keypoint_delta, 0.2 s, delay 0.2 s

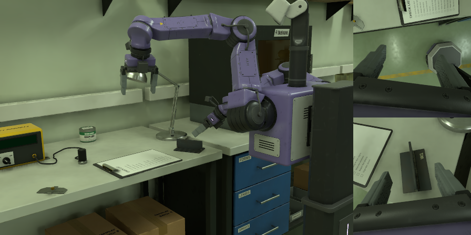R 94 422 1692, -69 66 30, 40 0 92, 82. L -136 170 1291, -12 96 26, 94 2 34, 94. Camera 518, 0 21 98, 100 2 0

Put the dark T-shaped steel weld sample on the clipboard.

R463545516517501537484501461 L500500500
